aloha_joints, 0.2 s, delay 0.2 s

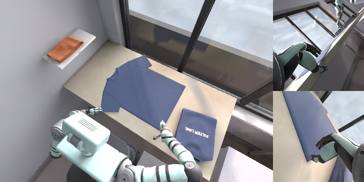R joints -67 134 42 122 22 -21 97, 429 -275 40, 4 1 -100, 88 46 4, 32, tips 13 17 104, 18 61 105, 3 61 106. L joints -29 13 18 125 122 -67 -65, 295 251 8, 53 -48 -70, -52 47 -71, 44, tips 12 -11 104, 18 -68 105, 3 -67 105. Torso joints 211. Base. Camera 140 -255 1151, 38 25 -89, 50 -87 -3
[-0.512, 0.221, 0.307, 2.185, 2.129, -1.164, -1.131, 0.54, 0.012, -0.011, 0.104, 0.018, -0.068, 0.105, 0.003, -0.067, 0.105, -1.169, 2.341, 0.733, 2.122, 0.378, -0.373, 1.692, 0.39, 0.013, 0.017, 0.104, 0.018, 0.061, 0.105, 0.003, 0.061, 0.106, 0.211, 0.000, 0.000, 0.000]

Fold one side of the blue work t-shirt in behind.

[-0.512, 0.220, 0.306, 2.185, 2.129, -1.165, -1.132, 0.55, 0.012, -0.011, 0.104, 0.018, -0.068, 0.105, 0.003, -0.067, 0.105, -1.182, 2.404, 0.660, 2.088, 0.068, -0.365, 2.014, 0.39, 0.013, 0.017, 0.104, 0.018, 0.061, 0.105, 0.003, 0.062, 0.106, 0.211, 0.000, 0.000, 0.000]
